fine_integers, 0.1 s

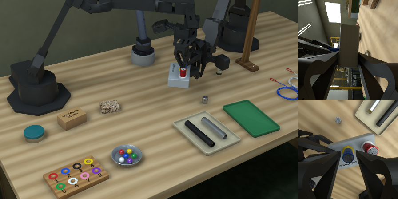R 332 -54 939, -1 1 -100, 62 -79 -1, 31. L 311 -24 899, 45 -89 -2, -2 2 -100, 32. Camera 1269 -829 1597, -69 47 -55, 54 84 4
33187,-5381,93857,-29600,-10219,179,3070,31129,-2395,89851,-4847,19847,-19430,3159

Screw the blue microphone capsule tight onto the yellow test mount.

33152,-5438,93757,-29344,-10999,229,3032,31155,-2383,89855,-4881,19855,-19433,2723
